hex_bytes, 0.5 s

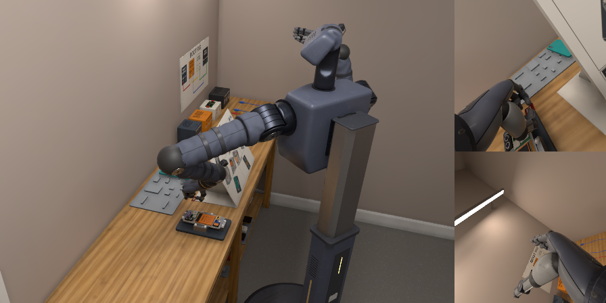R 331 503 1954, -99 -11 10, 11 -5 99, 96, tips 15 -12 123, 21 106 124, 4 106 125, -13 107 122, -28 104 102. L -98 1065 1449, -2 99 13, 89 7 -44, 3, tips 18 -33 106, 18 -58 108, 6 -45 64, -10 -42 57, -22 -41 52. Base. Camera 1135, 2 50 87, 100 -4 0

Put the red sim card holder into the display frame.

80080080080080080000080080080080080080080080080080080080080080080071D9408DB7AA6D2637FFF800800800800800800800800800800800800800800800800800800
